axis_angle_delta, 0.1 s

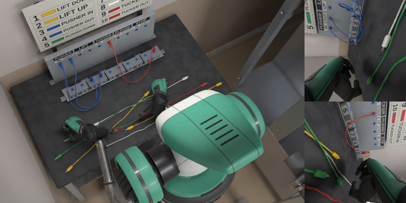R 378 -161 58, 3 -63 -77, 99 -7 10, 9, tips 17 30 106, 18 64 108, 7 44 74, -10 40 66, -22 39 59. L 402 335 57, 9 65 -75, -99 13 -1, 10, tips 18 -29 106, 18 -64 107, 6 -44 74, -10 -41 66, -22 -39 60. Base. Camera -141 326 1492, 31 -26 -91, -51 -86 7

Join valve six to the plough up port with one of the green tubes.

right position: -0.7 0.1 -2.4; rotation: -0.83 0.56 0.00 3.6; gripper: 0.9; thumb: 0.0 0.0 0.0; index: 0.0 0.0 0.0; middle: 0.0 0.0 0.0; ring: 0.0 0.0 0.0; little: 0.0 0.0 0.0
left position: -0.8 0.9 -2.5; rotation: 0.48 0.46 0.75 1.2; thumb: 0.0 0.0 0.0; index: 0.0 0.0 0.0; middle: -0.1 0.0 0.0; ring: 0.0 0.0 0.0; little: 0.1 0.0 0.0
